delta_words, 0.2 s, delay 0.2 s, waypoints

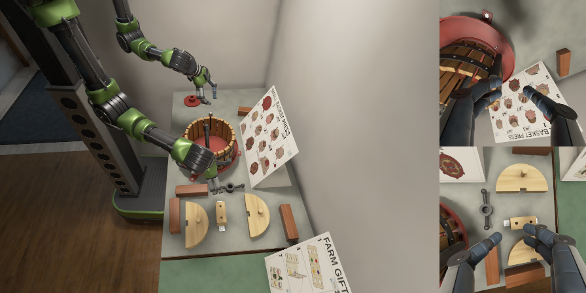R -1 785 445, 28 95 -14, 9 -17 -98, 34, tips 0 -26 145, 12 25 147, -12 25 147. L -36 706 864, 36 91 -20, 61 -7 79, 34, tips 0 26 145, 12 -25 146, -12 -25 146. Base. Camera 950, 1 78 63, 100 -1 0

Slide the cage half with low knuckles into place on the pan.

R right 15 up 31 away 47 tipaway 1 ccw 2 tipright 10 open 1i500500500m500500500 L right 23 down 4 near 55 tipnear 5 ccw 13 tipleft 7 close 1t500500500i500500500m500500500 B500500500
